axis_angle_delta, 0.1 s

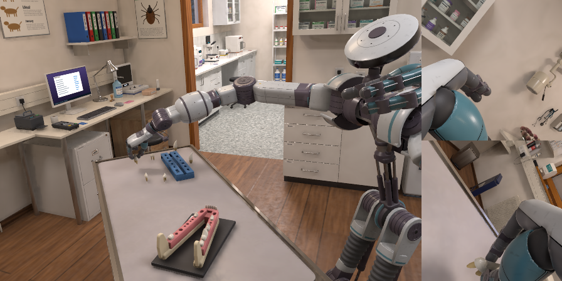R 926 -628 81, 17 -44 -88, 98 15 11, 3, tips 22 40 153, 25 72 155, 9 56 79. L 548 583 599, 91 -35 -22, -39 -91 -17, 119, tips 21 14 152, 30 -130 154, 6 -130 154. Base. Camera 939 1098 740, -22 -92 -33, -97 25 -5

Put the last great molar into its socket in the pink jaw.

right position: -0.1 0.5 0.9; rotation: 0.00 -0.03 -1.00 0.3; gripper: 0.0; thumb: 0.1 1.0 -0.2; index: 0.1 -1.0 -0.3; middle: 0.0 -0.1 0.1
left position: 0.0 0.0 0.0
base: 0.0 0.0 0.0
